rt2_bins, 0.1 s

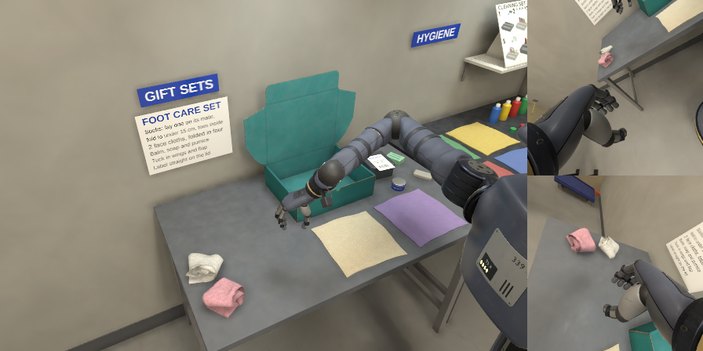R 482 -398 988, 0 0 -100, 98 -22 0, 46, tips 15 16 124, 21 78 126, 4 78 125, -13 78 122, -27 80 109. L 419 149 954, 5 -7 -100, -54 84 -9, 44, tips 15 -17 124, 21 -76 125, 4 -76 125, -13 -77 122, -28 -79 110. Base. Camera 675 455 1809, -10 -81 -58, -99 14 -3

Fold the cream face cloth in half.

0 128 128 128 128 128 128 132 128 128 128 128 128 128 128 128 128 128 128 128 128 128 128 128 128 128 128 128 128 138 128 128 128 128 128 128 128 128 128 128 128 128 128 128 128 128 128 128
